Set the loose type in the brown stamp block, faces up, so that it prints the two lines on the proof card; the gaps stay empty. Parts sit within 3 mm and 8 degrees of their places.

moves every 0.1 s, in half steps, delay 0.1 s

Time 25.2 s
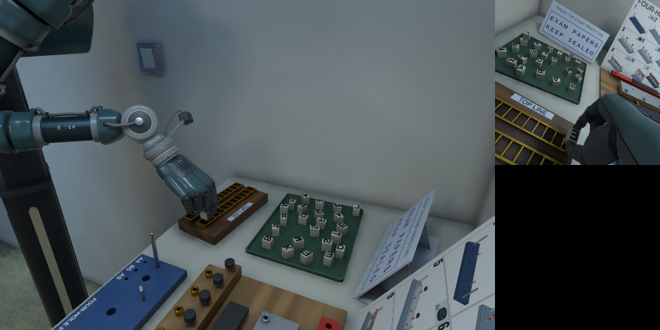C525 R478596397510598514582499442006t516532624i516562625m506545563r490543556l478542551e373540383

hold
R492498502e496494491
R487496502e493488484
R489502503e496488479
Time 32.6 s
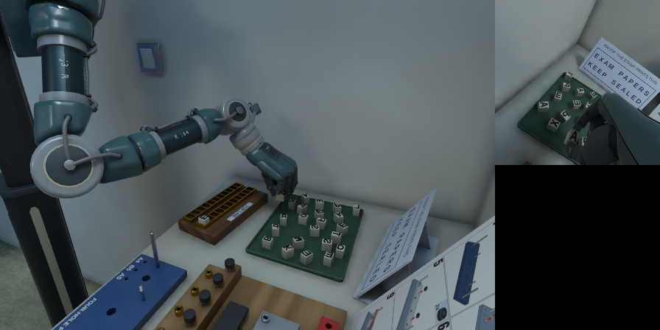C525 R516590415508598516591499459006t515532624i515562625m507544567r490540559l479540554e427553364

R377472465499518502500e387474477
R374488463499518502500m500500497r500501498l500501498e377462478
R380506464500518500500e374452486
R395520470500518500500e384450494
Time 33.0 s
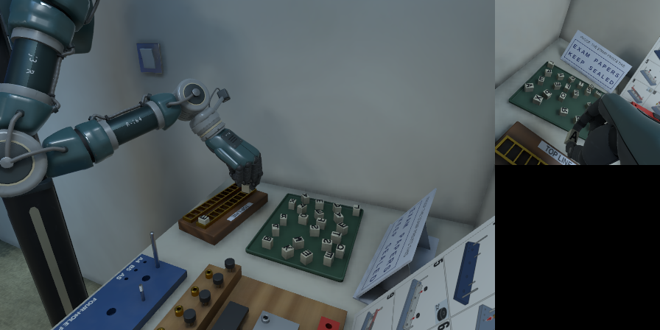C525 R492586407509598515585500448006t515532624i515562625m507544564r490541557l478541552e402546360

R428532480500512500500m500501499r499501499l500501499e419462500
R459540491499508502500e457480503
R486536497e490492497
R497524501e507496488
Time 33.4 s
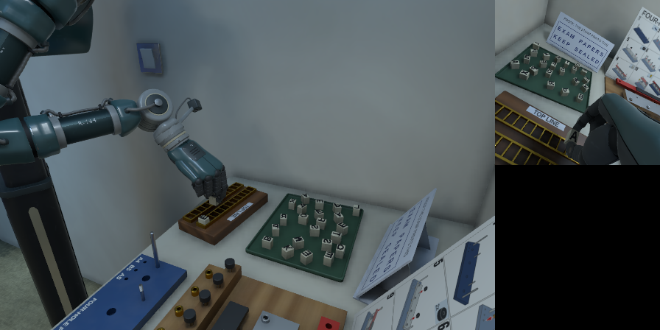C525 R482593404510598514582500443007t515532624i515562625m507545563r490542556l478542551e391540360

hold
hold
hold
hold
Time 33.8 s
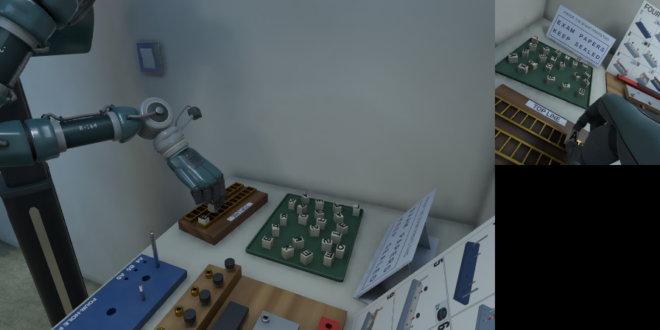C525 R482594404510599514582500443007t515532624i515562625m507545563r489542556l478542551e392540359

hold
R502500504
R502502504
hold
hold
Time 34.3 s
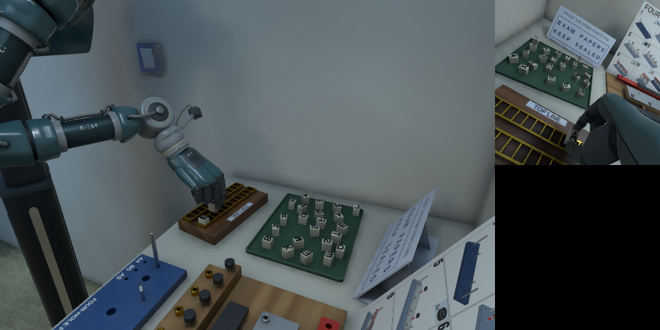C525 R482595404510599514582500443007t515532624i515562625m507545563r489542556l478542551e393541359

hold
R502498505
R501496507
R501504507500502500500
R500512504
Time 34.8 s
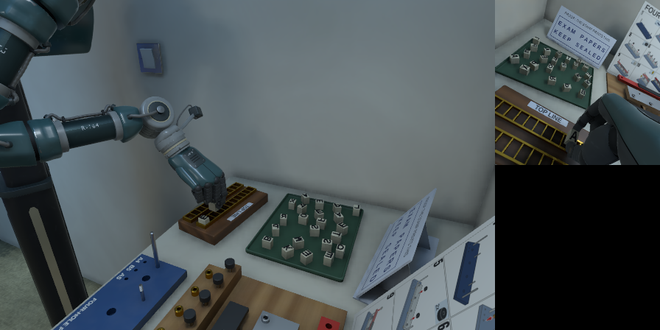C525 R482595405510599514581500442007t515532624i515562625m507545563r489542556l478542551e393541360

R499516502
R499514502
R500512500
R502510501
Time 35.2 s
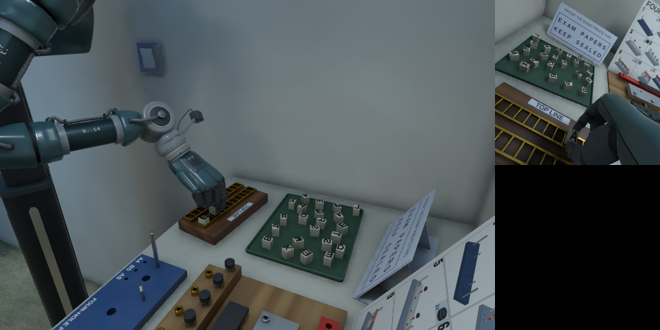C525 R482598405510599514581500442007t515532624i515562625m507545563r489542556l478542551e392542361

R500508500
R499508502
hold
hold
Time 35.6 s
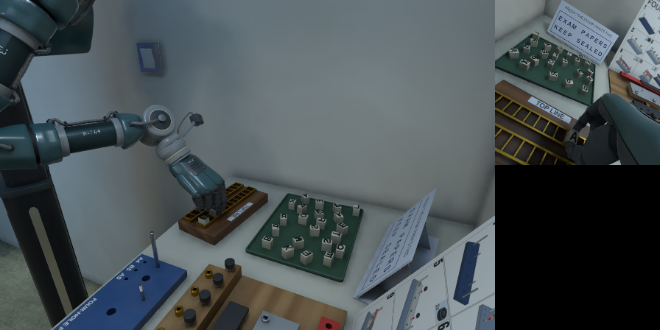C525 R482599405510599514581500442007t515532624i515562625m507545563r489542556l478542551e392542361

hold
R501502503
R501504503t502509497i501492498r500501500
Rt500503499i500497499
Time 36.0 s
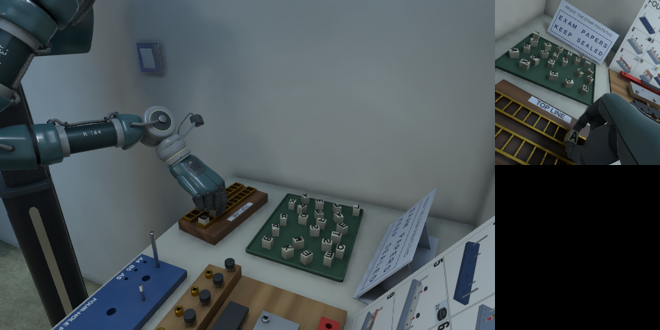C525 R482600405510599514581500442007t515531624i515562625m507545563r490542556l478542551e392542361

Rt500499500i500501500r500499500
Rt500499500i500501500r500499500
Rt500498500i500502500
Rt500498500i500502500
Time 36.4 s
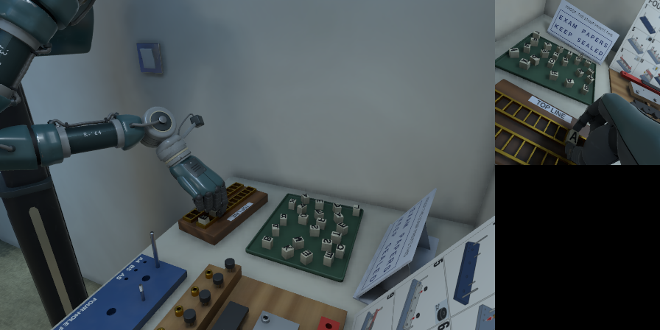C525 R482600405510599514581500442010t515529624i515564625m507545563r490542556l478542551e392542361

Rt500498500i500502500
Rt500498500m500499502r500500502l500499501
R499496502t500498500i500502500m500499506l500498504
R501480503m500498507r500499506l501497504
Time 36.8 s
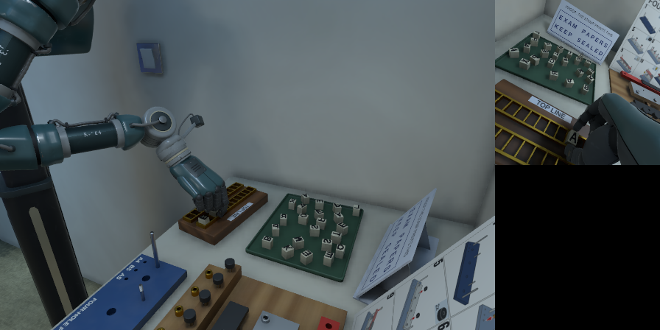C525 R482599405510599514581500442013t515527624i515566625m507544566r490542558l478540553e392542361

R505462503500494500500i500502500m499499507r500499504l501499505e514492480
R526450510498470499500m499501504e549482445
R553452516496442500500m499501503r500500502l500500503e597468410
R577466526492418502500m500500502r500500502l501499502e644454393
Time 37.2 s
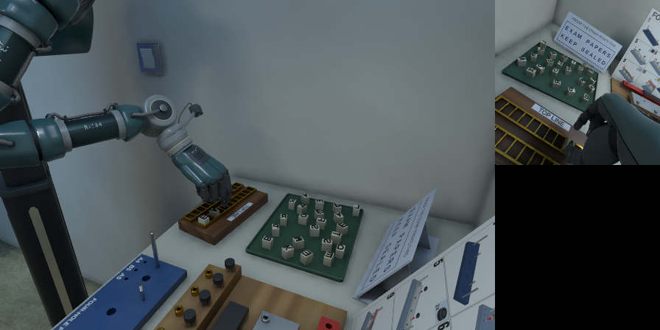C525 R487591406507599514591499459014t515527624i515568625m506544571r490541562l478540557e401539352

R592480532489406503500m500500502r500500502l501499502e676436397
R599492536490400501500m500500502r500500502l501500502e694414413
R600498538489400499500t500499500r500500502e702392435
R597504539490400497500r500500502e705376467
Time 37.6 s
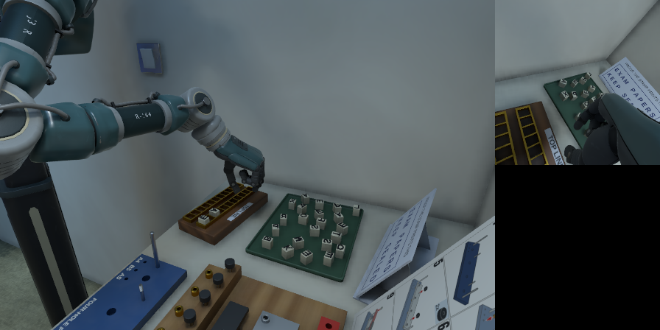C525 R508589414497600507594500533015t515526624i515568625m506544574r490541565l479539559e439523335

R591510538491404495500e691378500
R578514528494420494500e640414520
R560514520496436495500e588456527
R546516517498446496500e561484530
